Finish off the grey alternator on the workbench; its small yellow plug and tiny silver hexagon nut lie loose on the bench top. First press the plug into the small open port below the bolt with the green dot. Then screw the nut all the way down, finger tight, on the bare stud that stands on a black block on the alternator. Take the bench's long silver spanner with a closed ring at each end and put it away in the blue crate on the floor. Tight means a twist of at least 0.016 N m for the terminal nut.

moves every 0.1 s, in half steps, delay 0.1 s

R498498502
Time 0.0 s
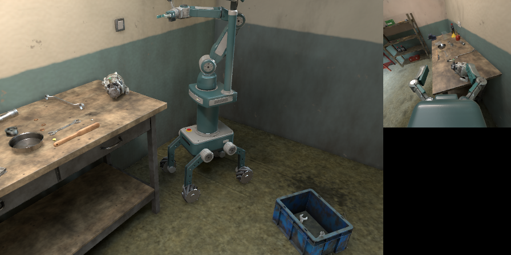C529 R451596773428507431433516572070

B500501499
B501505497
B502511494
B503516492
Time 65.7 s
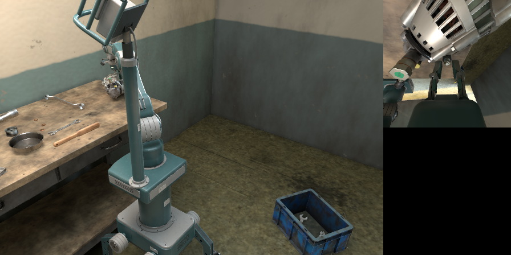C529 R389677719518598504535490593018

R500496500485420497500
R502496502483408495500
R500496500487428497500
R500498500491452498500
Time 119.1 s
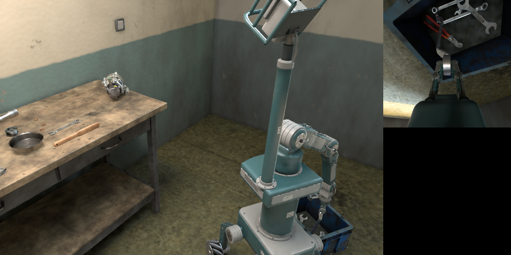C529 R708860628504600500502500600014

R535510499500500492500
R520506498
hold
hold
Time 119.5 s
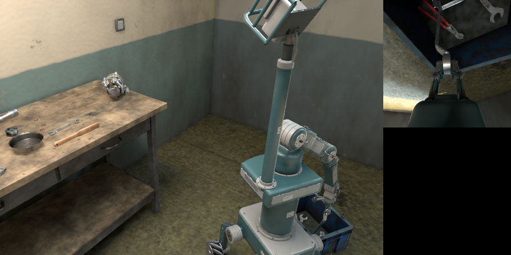C529 R716862628510600500502500600013

hold
R500494500
hold
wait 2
R500496500500500500522
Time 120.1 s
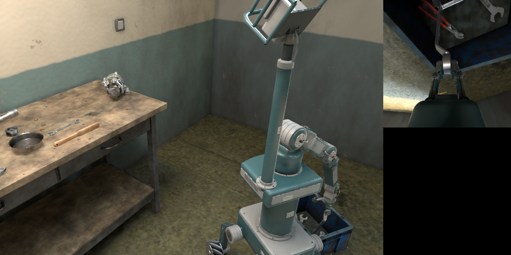C529 R716862628510600500502499600013

hold
hold
hold
hold
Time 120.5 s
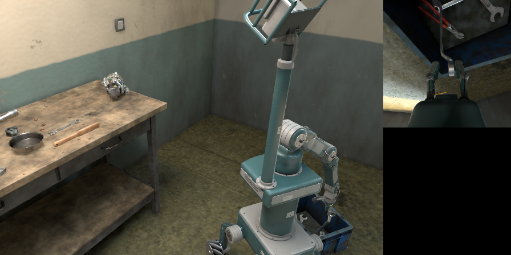C529 R716862628510600500502499600036

hold
R500492500500500500472
R500474500500500498500
R500452502500498498480
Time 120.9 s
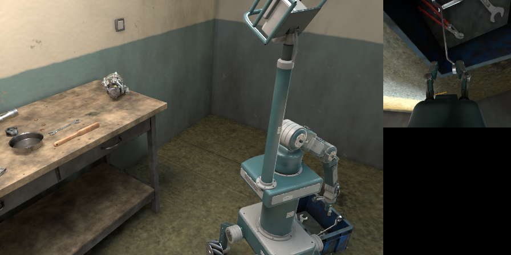C529 R716861628510600500502500600035

R503428504
R505410503500500500510
R507404503
R504404501500500500513
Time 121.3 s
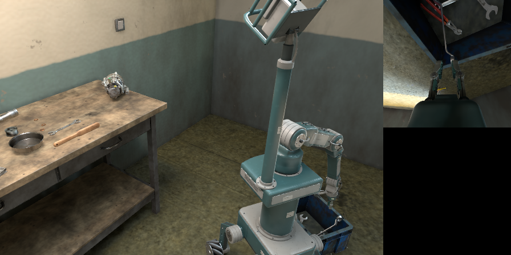C529 R717847628511599500501500600022

R504404501
R505406503500500502513
R507408503
R504416501500502500508
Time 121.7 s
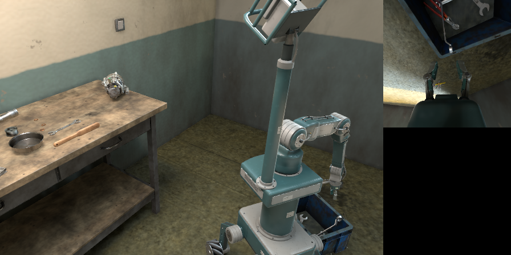C529 R718827629511599501501499600042

R502432502
R502454502498500500500
R500478500
hold
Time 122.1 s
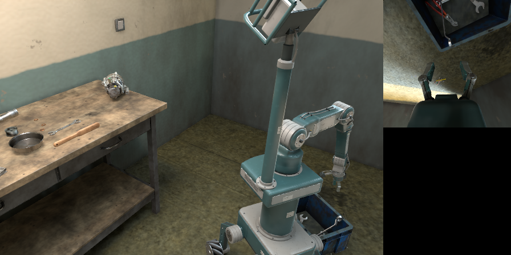C529 R719812630511599500501500600049

hold
hold
hold
hold
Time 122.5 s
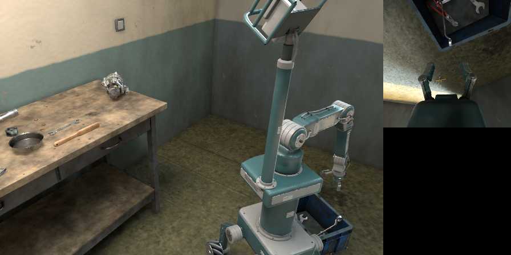C529 R719812630511599500501500600049

hold
hold
hold
hold
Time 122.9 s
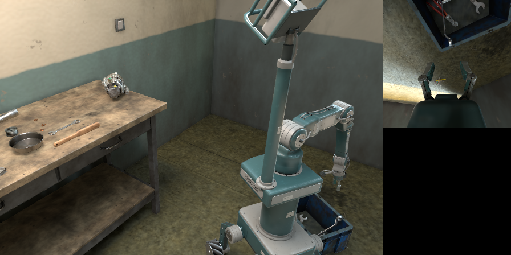C529 R719812630511599500501500600049

done
